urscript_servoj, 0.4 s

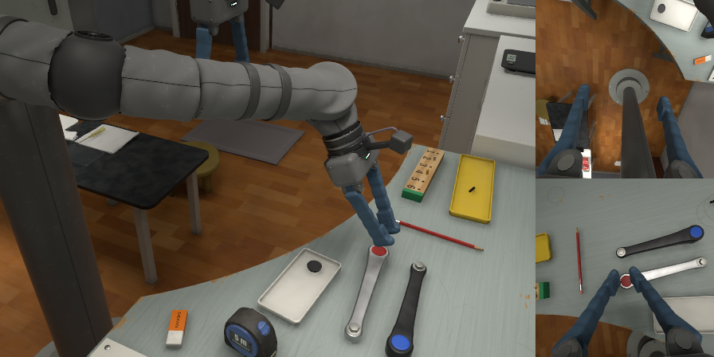R joints 83 -10 -106 48 -135 73 -130, 709 112 65, 50 0 -87, -1 -100 0, 18. L joints 96 39 -82 124 -120 120 -135, 397 124 251, 0 0 -100, 0 -100 0, 124. Camera 815 -521 588, -38 73 -56, 89 46 1
servoj([1.4538, -0.1804, -1.8449, 0.8415, -2.3491, 1.2699, -2.2659]) # right
rq_move(218) # right
servoj([1.6775, 0.6884, -1.4286, 2.1615, -2.0974, 2.0953, -2.3628]) # left
rq_move(0) # left

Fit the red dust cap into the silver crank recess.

servoj([1.6154, -0.0318, -1.8451, 1.1765, -2.3458, 1.3926, -2.1767]) # right
rq_move(111) # right
